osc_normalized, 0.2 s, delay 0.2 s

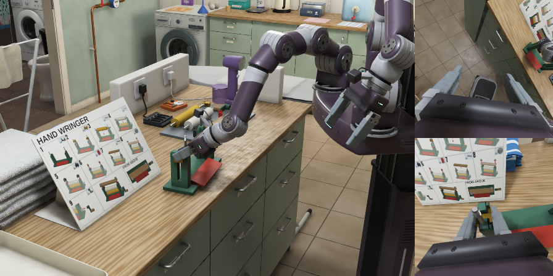R 610 -7 135, 73 -37 -58, -46 -89 0, 35. L 232 378 364, 49 -5 -87, 20 -97 16, 94. Base. Camera 677 1458 836, -10 -91 -40, -99 10 0

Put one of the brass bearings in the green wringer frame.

[0.004, 0.004, -0.113, -0.022, -0.050, -0.004, 0.28, 0.004, 0.001, -0.001, 0.000, 0.000, 0.000, -1.00, 0.000, 0.000, 0.000]
